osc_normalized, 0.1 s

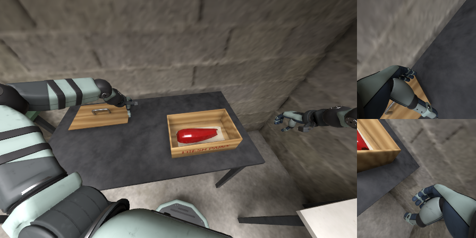R 595 -378 154, 1 -1 -100, 91 40 0, 30, tips 13 18 104, 18 61 105, 3 60 105, -11 61 102. L 536 410 128, -1 0 -100, -92 -39 1, 81, tips 12 11 103, 18 -89 104, 3 -90 105, -11 -90 102. Base. Camera 129 19 623, 63 16 -76, 25 -97 0

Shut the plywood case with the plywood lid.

[0.000, 0.000, 0.000, 0.000, 0.000, 0.000, 0.24, 0.000, 0.000, 0.000, 0.000, 0.000, 0.000, 0.000, 0.000, 0.000, 0.000, 0.000, 0.000, 0.006, 0.148, -0.020, 0.000, 0.000, 0.000, -1.00, 0.000, 0.000, 0.000, 0.000, 0.000, 0.000, 0.000, 0.000, 0.000, 0.000, 0.000, 0.000, 0.000, 0.000, 0.000]
